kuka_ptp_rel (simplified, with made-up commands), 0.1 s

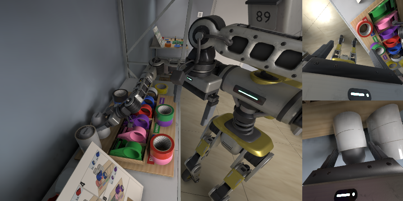R joints 89 48 -108 88 30 -64 -85, 634 -366 99, 71 -44 -55, 52 85 0, 92. L joints 130 6 -99 74 129 -97 68, 403 -22 343, 0 0 -100, 0 -100 0, 110. Torso joints 449. Base. Camera 662 192 605, -41 -70 -59, -87 50 1

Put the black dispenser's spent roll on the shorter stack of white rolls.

R: PTP_REL {A1 1.45, A2 1.92, A3 1.12, A4 3.81, A5 1.80, A6 -2.60, A7 0.31}
L: PTP_REL {A1 -0.03, A2 -0.06, A3 -0.01, A4 -0.10, A5 -0.01, A6 -0.02, A7 -0.04}
